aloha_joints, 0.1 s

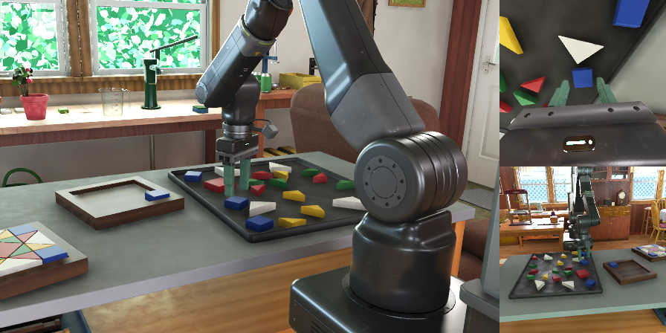R joints -9 44 88 0 47 -21, 561 13 915, 0 0 -100, -50 86 0, 53. Torso joints 496. Base. Camera -445 547 1278, 84 -47 -26, -48 -87 2
[-0.157, 0.771, 1.543, 0.000, 0.822, -0.371, 0.48, 0.496, 0.000, 0.000, 0.000]

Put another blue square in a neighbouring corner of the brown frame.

[-0.158, 0.794, 1.549, 0.000, 0.794, -0.370, 0.48, 0.496, 0.000, 0.000, 0.000]
